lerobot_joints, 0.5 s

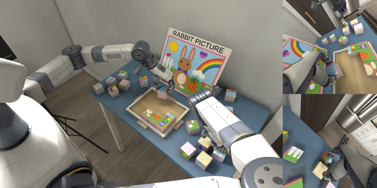R joints 113 47 -125 107 81 -90 140, 516 -303 932, -3 15 -99, 13 -98 -15, 54, tips 15 12 124, 24 81 125, 6 81 125, -10 40 66, -21 39 59. L joints 80 27 -78 86 86 -60 -9, 593 4 959, 0 1 -100, -41 91 1, 40, tips 15 -17 124, 24 -71 126, 6 -73 125, -10 -42 56, -22 -42 51. Torso joints 669. Base. Camera 127 -376 1588, 44 52 -73, 69 -72 -10
{"right_j1.pos": 112.7, "right_j2.pos": 46.7, "right_j3.pos": -125.0, "right_j4.pos": 107.2, "right_j5.pos": 81.3, "right_j6.pos": -90.1, "right_j7.pos": 139.8, "right_grip.pos": 56, "right_thumb_x.pos": 14.8, "right_thumb_y.pos": 12.2, "right_thumb_z.pos": 124.4, "right_index_x.pos": 23.7, "right_index_y.pos": 81.0, "right_index_z.pos": 125.5, "right_middle_x.pos": 6.2, "right_middle_y.pos": 81.0, "right_middle_z.pos": 125.1, "right_ring_x.pos": -9.8, "right_ring_y.pos": 40.5, "right_ring_z.pos": 65.6, "right_little_x.pos": -21.4, "right_little_y.pos": 39.0, "right_little_z.pos": 59.3, "left_j1.pos": 80.4, "left_j2.pos": 27.2, "left_j3.pos": -78.3, "left_j4.pos": 86.4, "left_j5.pos": 86.1, "left_j6.pos": -60.4, "left_j7.pos": -8.9, "left_grip.pos": 41, "left_thumb_x.pos": 15.0, "left_thumb_y.pos": -17.2, "left_thumb_z.pos": 124.3, "left_index_x.pos": 23.9, "left_index_y.pos": -71.5, "left_index_z.pos": 125.6, "left_middle_x.pos": 6.1, "left_middle_y.pos": -72.6, "left_middle_z.pos": 125.1, "left_ring_x.pos": -10.0, "left_ring_y.pos": -42.3, "left_ring_z.pos": 56.1, "left_little_x.pos": -21.9, "left_little_y.pos": -41.9, "left_little_z.pos": 50.8, "t1.pos": 668.9, "forward.pos": 0.0, "left.pos": 0.0, "turn_left.pos": 0.0}

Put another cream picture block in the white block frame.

{"right_j1.pos": 111.7, "right_j2.pos": 52.9, "right_j3.pos": -124.9, "right_j4.pos": 106.5, "right_j5.pos": 77.4, "right_j6.pos": -88.1, "right_j7.pos": 133.2, "right_grip.pos": 56, "right_thumb_x.pos": 14.6, "right_thumb_y.pos": 12.3, "right_thumb_z.pos": 124.4, "right_index_x.pos": 23.7, "right_index_y.pos": 81.7, "right_index_z.pos": 125.5, "right_middle_x.pos": 6.2, "right_middle_y.pos": 81.1, "right_middle_z.pos": 125.1, "right_ring_x.pos": -9.8, "right_ring_y.pos": 40.5, "right_ring_z.pos": 65.1, "right_little_x.pos": -20.7, "right_little_y.pos": 39.1, "right_little_z.pos": 58.8, "left_j1.pos": 77.1, "left_j2.pos": 13.8, "left_j3.pos": -77.8, "left_j4.pos": 73.8, "left_j5.pos": 96.2, "left_j6.pos": -64.2, "left_j7.pos": -36.0, "left_grip.pos": 26, "left_thumb_x.pos": 16.8, "left_thumb_y.pos": -38.1, "left_thumb_z.pos": 120.3, "left_index_x.pos": 23.0, "left_index_y.pos": -59.1, "left_index_z.pos": 122.8, "left_middle_x.pos": 6.4, "left_middle_y.pos": -64.6, "left_middle_z.pos": 122.9, "left_ring_x.pos": -10.5, "left_ring_y.pos": -41.7, "left_ring_z.pos": 56.7, "left_little_x.pos": -21.5, "left_little_y.pos": -41.9, "left_little_z.pos": 50.6, "t1.pos": 669.3, "forward.pos": 0.0, "left.pos": 0.0, "turn_left.pos": 0.0}
